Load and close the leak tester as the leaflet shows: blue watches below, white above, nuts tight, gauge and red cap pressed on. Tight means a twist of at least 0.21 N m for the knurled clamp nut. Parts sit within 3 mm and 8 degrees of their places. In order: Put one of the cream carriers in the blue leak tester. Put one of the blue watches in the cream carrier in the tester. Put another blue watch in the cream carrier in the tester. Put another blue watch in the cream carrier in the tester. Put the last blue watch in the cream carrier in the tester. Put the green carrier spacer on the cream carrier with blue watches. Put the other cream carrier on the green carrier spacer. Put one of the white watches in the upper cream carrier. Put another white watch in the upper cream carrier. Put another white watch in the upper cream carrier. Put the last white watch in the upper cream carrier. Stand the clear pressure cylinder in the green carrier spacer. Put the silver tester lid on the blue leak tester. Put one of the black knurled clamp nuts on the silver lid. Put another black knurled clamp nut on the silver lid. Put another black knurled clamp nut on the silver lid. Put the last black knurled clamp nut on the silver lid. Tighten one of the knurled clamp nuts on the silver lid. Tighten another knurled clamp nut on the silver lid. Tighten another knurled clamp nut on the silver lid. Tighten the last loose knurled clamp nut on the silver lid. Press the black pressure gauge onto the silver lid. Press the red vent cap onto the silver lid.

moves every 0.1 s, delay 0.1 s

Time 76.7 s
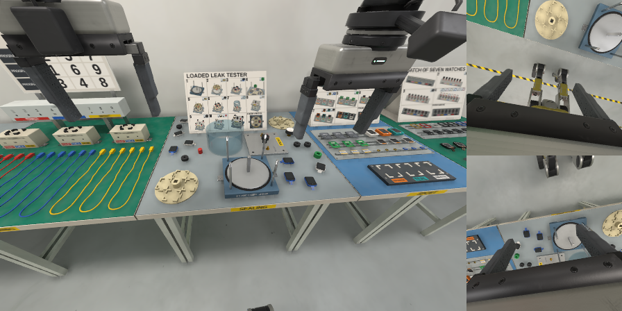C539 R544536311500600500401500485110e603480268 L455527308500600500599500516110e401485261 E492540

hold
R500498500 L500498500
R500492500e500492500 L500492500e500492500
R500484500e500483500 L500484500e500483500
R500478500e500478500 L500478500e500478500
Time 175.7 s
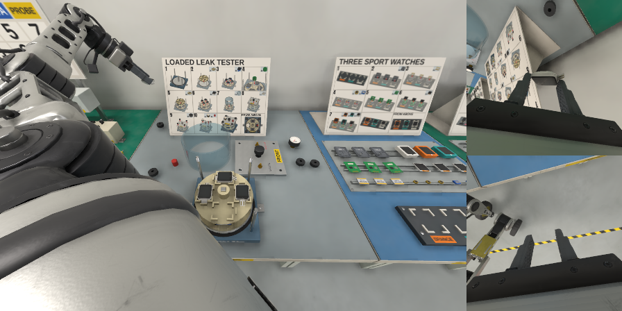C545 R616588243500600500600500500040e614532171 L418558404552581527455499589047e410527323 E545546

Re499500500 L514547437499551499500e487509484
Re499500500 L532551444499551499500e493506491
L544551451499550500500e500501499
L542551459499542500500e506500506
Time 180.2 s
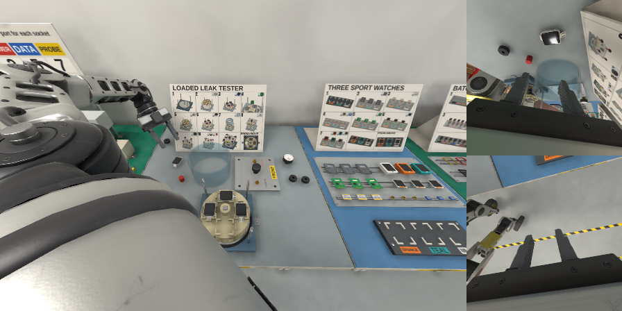C545 R616587243500600500600500500040e614531171 L438603367545581462564500577054e409531322 E545546

hold
L500499500
hold
hold
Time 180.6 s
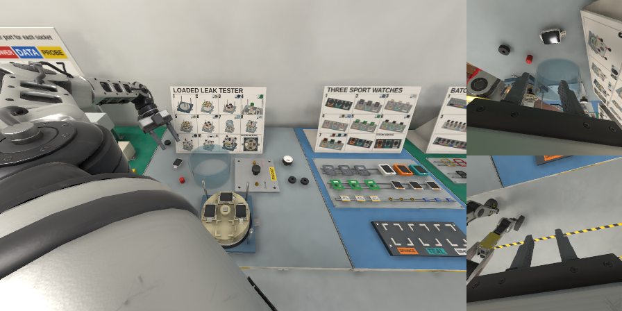C545 R616588243500600500600500500040e614532171 L438605367545581462564500576054e409531322 E545546

B500500505
B500500515
B500500527
R499500501 L499500500 B500500538
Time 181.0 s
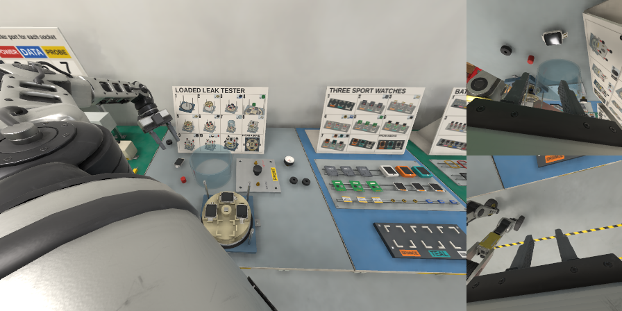C545 R616588243500600500600500500040e614532171 L438604367545581462564500576054e409531322 E545546

B500500548
L499500500 B500500557
L499500500 B500500564
R500499501 L499500499 B500500570
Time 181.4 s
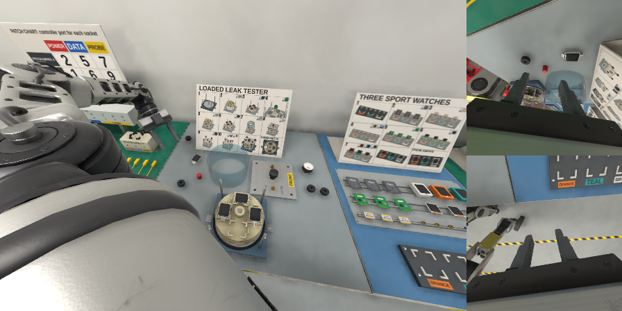C545 R616588243500600500600500500040e614532171 L438604367545581462564500576054e409531322 E545546

L499500499 B500500574
B500500576
B500500577
B500500576
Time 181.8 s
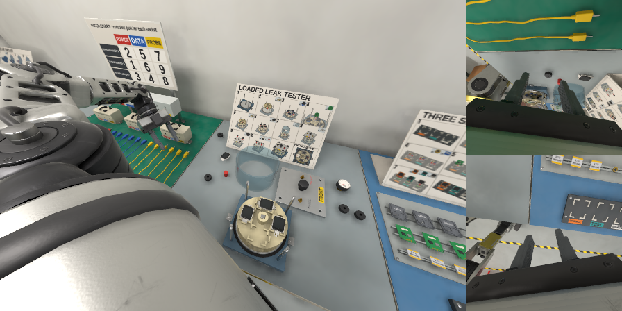C545 R616588243499600500600501500040e614532171 L438604367545581462564500577054e409531322 E545546

B500500573
B500500568
B500500561
B500500553
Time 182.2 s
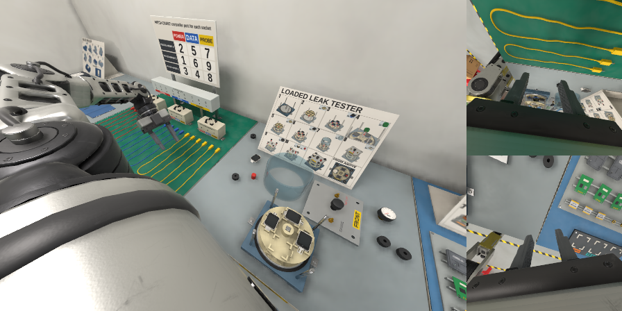C545 R616588243499600500600501500040e614532171 L438604367546581462564500577054e409531322 E545546

R500500499 L501500500 B500500545
B500500535
L501500501 B500500523
B500500511
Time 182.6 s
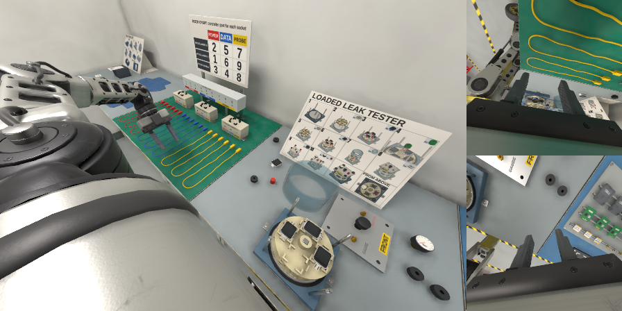C545 R616588243500600500600500500040e614532171 L438605367546581462564500577054e409531322 E545546

R501501499 L502500500 B503500503
L501500500 B510500500
B513500500
B509500500
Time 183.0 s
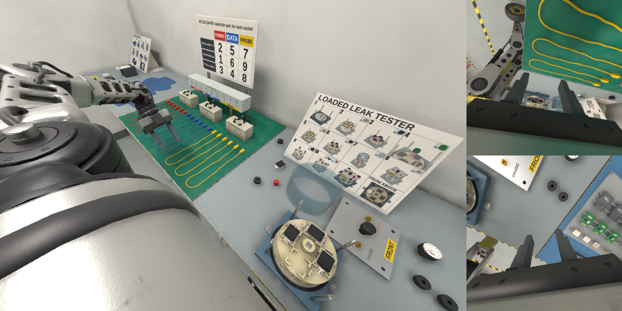C545 R616588243500600500600500500040e614532171 L439604367546581462564499576054e410531322 E545546

hold
hold
R499499499
hold
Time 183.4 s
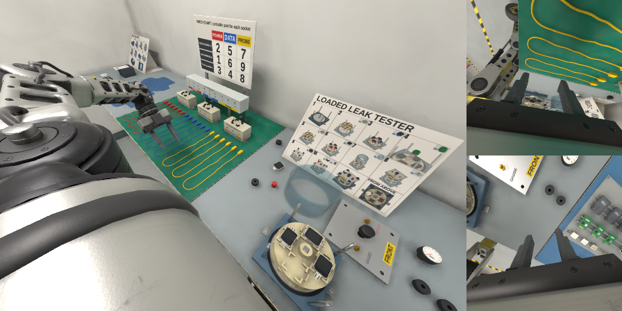C545 R616588243500600500600500500040e614532171 L438604367545581462564500576054e410531322 E545546

hold
hold
E493502
E471508
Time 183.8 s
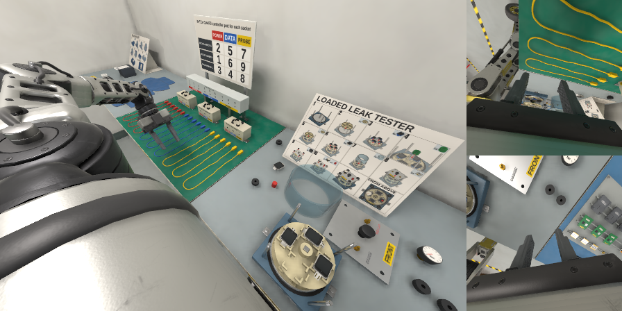C545 R616588243500600500600500501040e614532171 L438605367545581462564500577054e409531322 E545546

E439517
E406525
E384531
E377533
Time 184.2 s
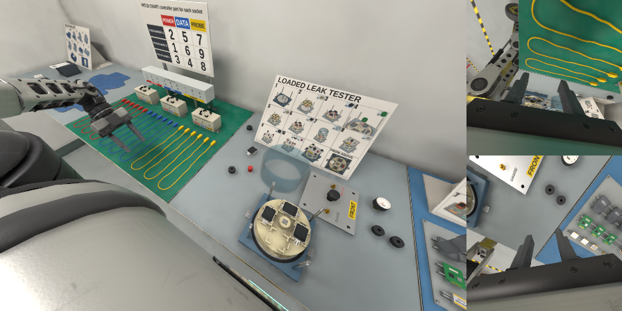C550 R608586275500600500596500528040e626530205 L403603346554581476541500591054e388529294 E529550

E388530
E415523
E450513
hold
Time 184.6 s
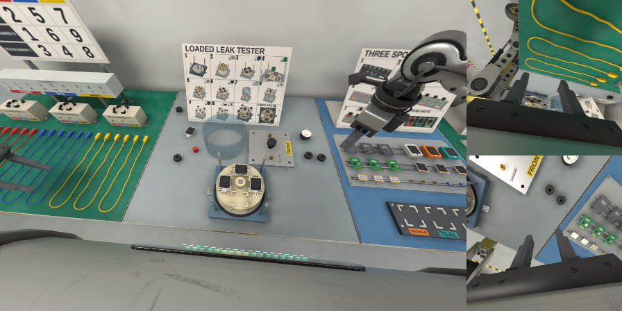C557 R578584319500600500574500567040e624528265 L363601292559581502496500600054e371527239 E503557

hold
hold
hold
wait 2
L505500507500495501500
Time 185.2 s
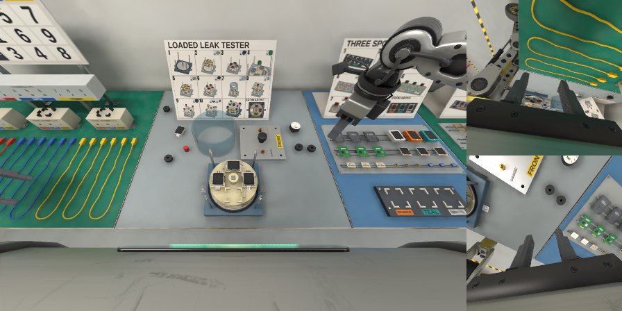C557 R573584323500600500570500571040e623528271 L360601286559581505492500600054e371527233 E500558

L511500516500488503512
L517501530499477505500
L522501543497468507500
L525501549496464507500
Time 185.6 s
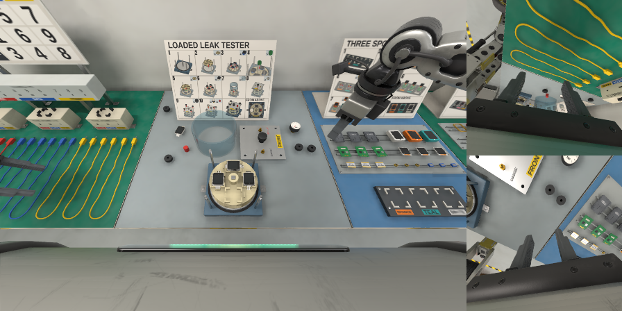C557 R573584323500600500570500571040e623528271 L366601296551584518467500594066e371526229 E500558

L524501551496463507500
L522501548495465506500
L521500544495467505500
L521500541495468505500
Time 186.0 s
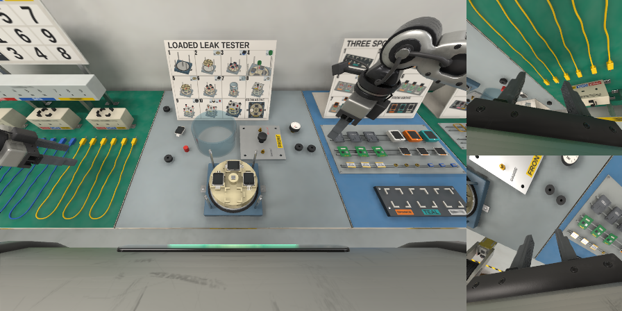C557 R573584323500600500570500571040e623528271 L376602317528590533423501564066e371526231 E500558

L523500538494468503500
L525501535494468502500
L528501533493467502500
L533500533492464501500e511503552
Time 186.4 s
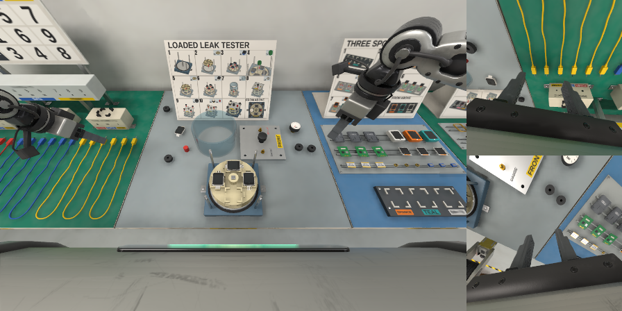C557 R573584323500600500570500571040e623528271 L386602333508594533402500522066e372527245 E500558

L538500533492461500500e518501559
L545500531492459499500e525502561
L551501527491458497500e532504560
L555500525492457496500e537502556
